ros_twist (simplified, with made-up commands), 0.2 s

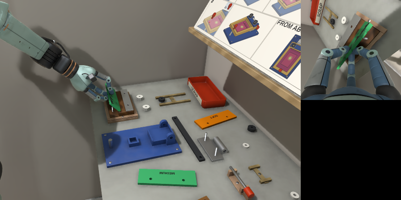R 421 172 67, 68 -20 -71, -68 19 -71, 4, tips 0 -12 145, 5 6 144, -7 6 143. Base. Camera 145 -558 523, 45 72 -53, 85 -53 0

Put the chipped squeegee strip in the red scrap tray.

twist: {linear: {x: 0.051, y: -0.017, z: 0.086}, angular: {x: -0.06, y: -0.17, z: 0.00}}
gripper: {position: 0.001}
thumb: {thumb_x: 0.000, thumb_y: 0.000, thumb_z: 0.000}
index: {index_x: 0.000, index_y: 0.000, index_z: 0.000}
middle: {middle_x: 0.000, middle_y: 0.000, middle_z: 0.000}
cmd_vel: {linear: {x: 0.000, y: 0.000}, angular: {z: 0.00}}
